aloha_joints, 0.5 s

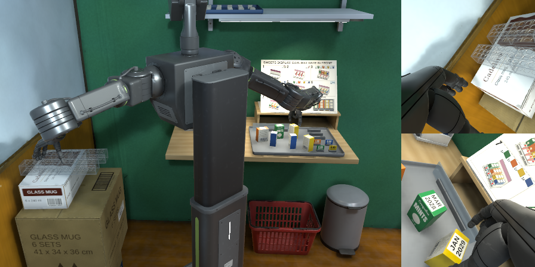R joints -47 44 67 53 96 -63 -69, 85 -738 95, 1 0 -100, 96 -27 1, 42, tips 12 2 105, 12 76 105, 5 36 62, -9 34 55, -18 33 50. L joints 94 109 -121 134 32 -54 72, 341 429 182, 0 0 -100, -90 -43 0, 81, tips 13 10 103, 18 -89 104, 3 -90 105, -11 -90 102, -24 -88 86. Torso joints 840. Base. Camera -922 800 802, 69 -60 -40, -66 -75 0
[1.645, 1.900, -2.117, 2.342, 0.565, -0.948, 1.251, 1.00, 0.013, 0.010, 0.103, 0.018, -0.089, 0.104, 0.003, -0.090, 0.105, -0.011, -0.090, 0.102, -0.024, -0.088, 0.086, -0.823, 0.773, 1.168, 0.933, 1.677, -1.103, -1.205, 0.52, 0.012, 0.002, 0.105, 0.012, 0.076, 0.105, 0.005, 0.036, 0.062, -0.009, 0.034, 0.055, -0.018, 0.033, 0.050, 0.840, 0.000, 0.000, 0.000]

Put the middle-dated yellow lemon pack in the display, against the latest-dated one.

[1.645, 1.900, -2.117, 2.342, 0.565, -0.948, 1.251, 1.00, 0.013, 0.010, 0.103, 0.018, -0.089, 0.104, 0.003, -0.090, 0.105, -0.011, -0.090, 0.102, -0.024, -0.088, 0.086, -0.771, 0.771, 1.125, 0.881, 1.659, -1.070, -1.242, 0.42, 0.013, 0.006, 0.105, 0.013, 0.072, 0.105, 0.005, 0.036, 0.062, -0.009, 0.034, 0.055, -0.018, 0.033, 0.050, 0.840, 0.000, 0.000, 0.000]
